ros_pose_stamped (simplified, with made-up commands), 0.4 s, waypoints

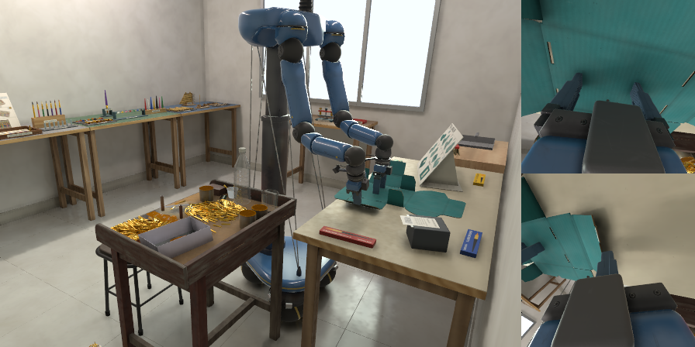R 476 -325 50, 0 38 -92, 0 -92 -38, 0. L 477 -21 15, 0 0 -100, 1 -100 0, 90. Base. Camera 904 -1683 596, -53 79 -30, 83 56 2
right_pose: {position: {x: 0.4758, y: -0.3252, z: 0.0498}, orientation: {x: -0.981, y: -0.002, z: 0.001, w: 0.194}}
right_gripper: {position: 0.0000}
left_pose: {position: {x: 0.4775, y: -0.0206, z: 0.0148}, orientation: {x: 1.000, y: 0.006, z: 0.001, w: 0.000}}
left_gripper: {position: 0.0903}
base: {forward: 0.0000, left: 0.0000, turn_left: 0.000}

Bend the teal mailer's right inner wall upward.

right_pose: {position: {x: 0.4776, y: -0.3191, z: 0.0213}, orientation: {x: -0.959, y: -0.002, z: -0.003, w: 0.283}}
left_pose: {position: {x: 0.4765, y: -0.0189, z: 0.0035}, orientation: {x: 1.000, y: 0.006, z: -0.001, w: 0.000}}
left_gripper: {position: 0.0905}
